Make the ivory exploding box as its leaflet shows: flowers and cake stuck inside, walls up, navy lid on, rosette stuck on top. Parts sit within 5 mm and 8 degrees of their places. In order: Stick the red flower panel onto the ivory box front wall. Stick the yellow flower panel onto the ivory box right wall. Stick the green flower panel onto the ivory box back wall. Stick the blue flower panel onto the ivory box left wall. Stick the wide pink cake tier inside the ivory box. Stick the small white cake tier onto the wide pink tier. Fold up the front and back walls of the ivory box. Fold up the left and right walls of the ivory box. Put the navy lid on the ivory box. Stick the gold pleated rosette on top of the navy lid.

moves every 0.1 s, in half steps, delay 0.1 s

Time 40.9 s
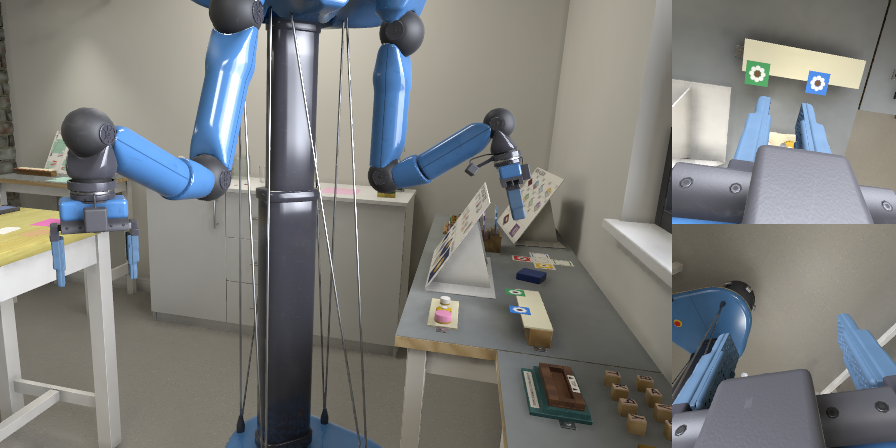C513 R402573447500600500412500453094e428540518 L609563559527595486474493404026e530545598

hold
hold
hold
hold
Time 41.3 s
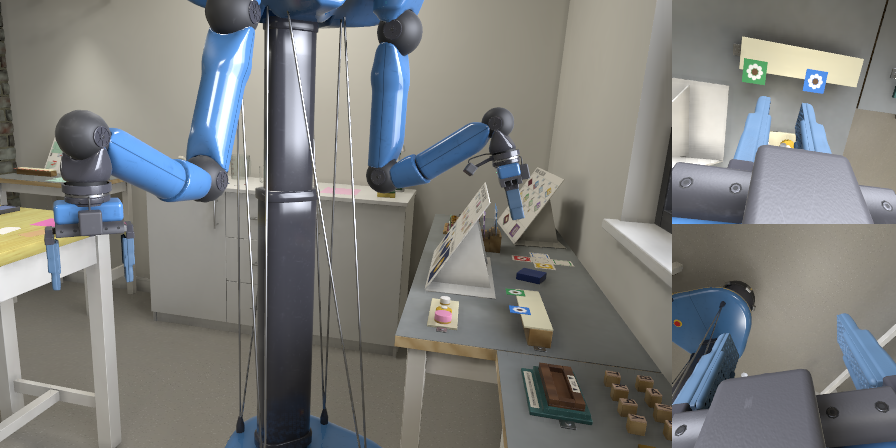C513 R401574446500600500411500453094e428540517 L608563558527595486474494404026e529545598

L500522506502500504529
L502546510504500509500
L503566514508500514500
L506582519509500516500
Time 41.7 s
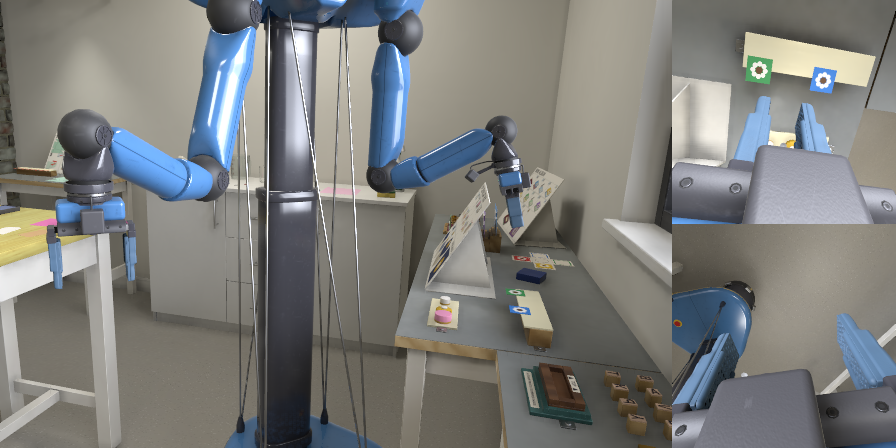C513 R401574446500600500411500453094e428540518 L609570560522597488474494404026e529545598

L505592524509500518500
L506592526509498518500
L507588523509498518500
L506580519509500516500
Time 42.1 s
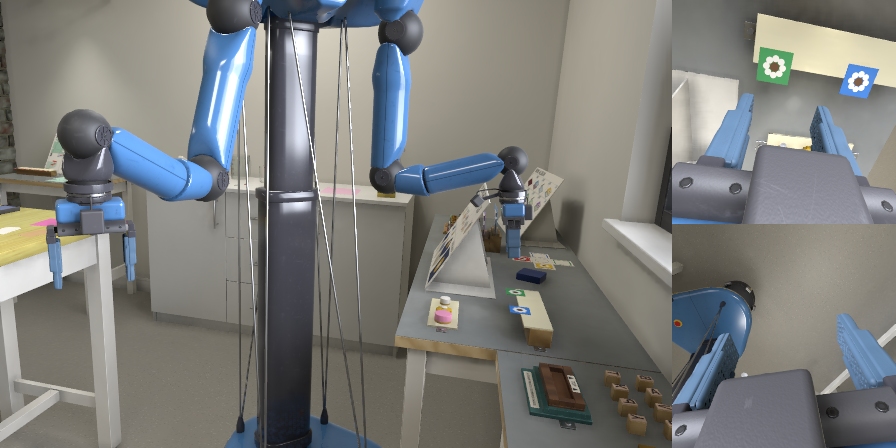C513 R401574447500600500411500453094e428540517 L610591565509600496476498403055e531545597

L502560516505500513500
L502540510503500507500
L500520506502500504500
hold
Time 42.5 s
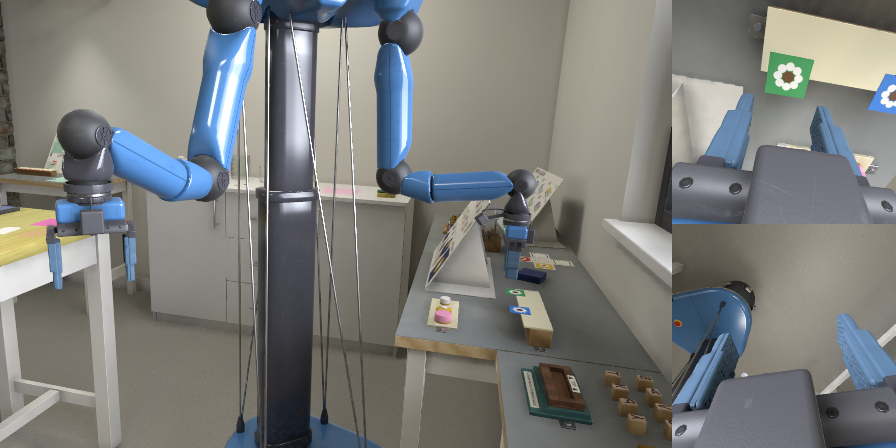C513 R401574446500600500411500453094e428540517 L611603568500600499476499403055e535545595

hold
hold
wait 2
L499500498
hold
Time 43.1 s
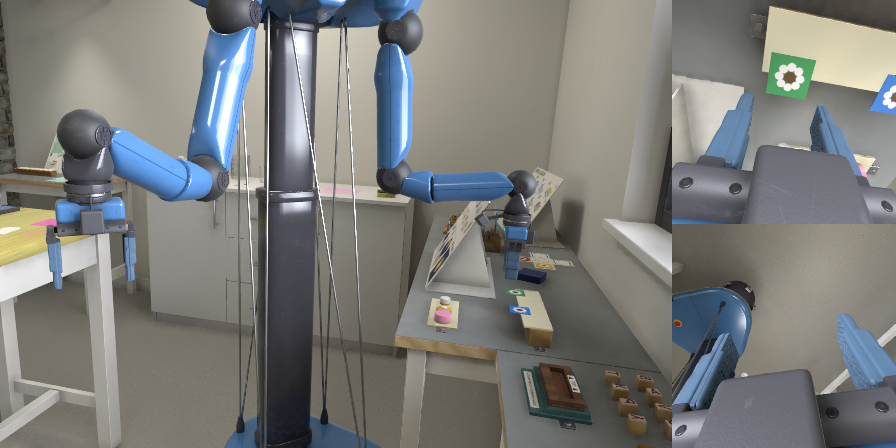C513 R401574446500600500411500453094e428540518 L611603568500600499476499403055e536545595

hold
hold
L499518498
L499536498
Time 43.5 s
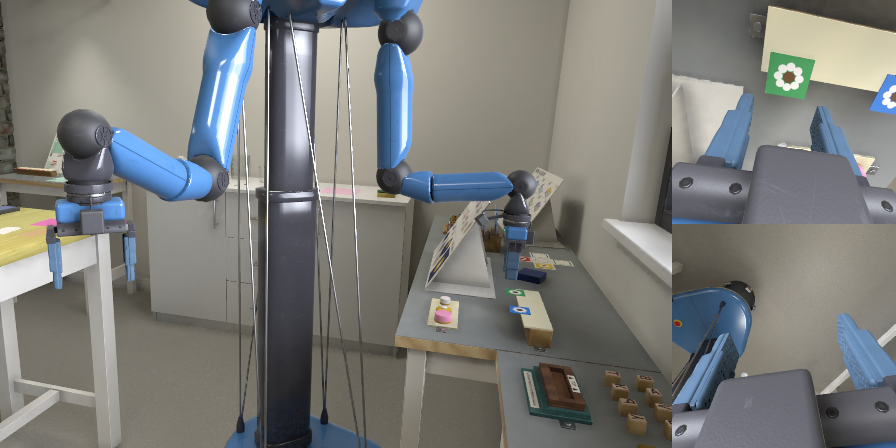C513 R401574446500600500411500453094e428540517 L611604568500600499476499403055e536545595

L499540498
L499538498
L500530500
L500518500
